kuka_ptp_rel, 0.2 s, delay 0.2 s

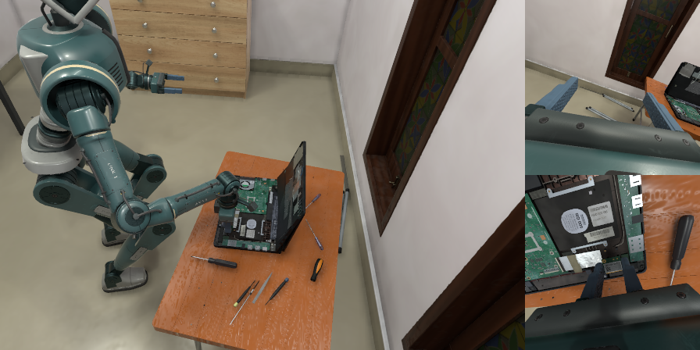R joints 10 44 -26 93 43 -83 -136, 387 -348 51, 0 -1 -100, -39 -92 1, 30. L joints -44 30 14 109 -14 22 -132, 357 358 190, 97 -25 -8, -24 -97 8, 110. Torso joints 259. Base. Camera 207 -1085 1069, 26 65 -71, 95 -32 5

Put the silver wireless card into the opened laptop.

R: PTP_REL {A1 0.04, A2 -0.01, A3 -0.05, A4 -0.25, A5 0.02, A6 0.17, A7 -0.13}
R: GRIP(25.2)
